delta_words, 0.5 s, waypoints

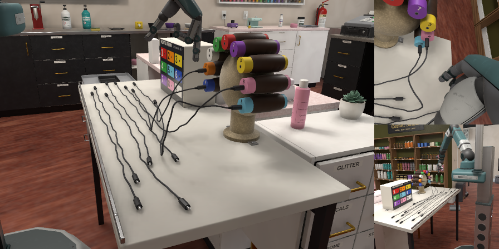R -30 88 707, -33 94 6, 91 33 -25, 71, tips 15 -11 123, 15 105 124, 6 44 74. Camera 370, 1 36 93, 100 -2 0

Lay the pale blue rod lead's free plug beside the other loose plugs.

R left 7 down 8 away 30 cw 1 close 23t500516500i500484498m500499500
